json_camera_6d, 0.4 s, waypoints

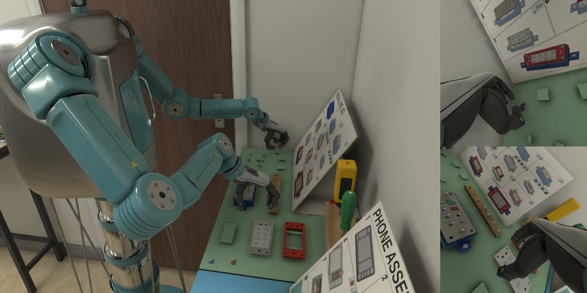R 100 165 895, 5 89 45, 99 -10 8, 64, tips 15 7 124, 21 86 125, 4 86 125. L 232 10 1300, 7 89 45, -91 25 -34, 9, tips 17 -30 107, 18 -64 108, 7 -43 74. Base. Camera 624, -6 -89 -45
{"right": {"position": [0.100, 0.165, 0.895], "rotation": [-0.120, -0.437, 0.892, 0.991, -0.102, 0.083], "gripper": 0.064, "thumb": [0.015, 0.007, 0.124], "index": [0.021, 0.086, 0.125], "middle": [0.004, 0.086, 0.125]}, "left": {"position": [0.232, 0.010, 1.300], "rotation": [0.411, 0.383, -0.827, -0.909, 0.247, -0.337], "gripper": 0.009, "thumb": [0.017, -0.030, 0.107], "index": [0.018, -0.064, 0.108], "middle": [0.007, -0.043, 0.074]}, "base": [0.000, 0.000, 0.000]}

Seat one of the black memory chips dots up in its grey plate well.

{"right": {"position": [0.100, 0.165, 0.895], "rotation": [-0.120, -0.437, 0.892, 0.991, -0.102, 0.083], "gripper": 0.064, "thumb": [0.015, 0.006, 0.124], "index": [0.021, 0.086, 0.125], "middle": [0.004, 0.086, 0.125]}, "left": {"position": [0.233, 0.034, 1.312], "rotation": [0.419, 0.381, -0.824, -0.905, 0.250, -0.344], "gripper": 0.009, "thumb": [0.017, -0.030, 0.107], "index": [0.018, -0.064, 0.108], "middle": [0.007, -0.043, 0.074]}, "base": [0.000, 0.000, 0.000]}
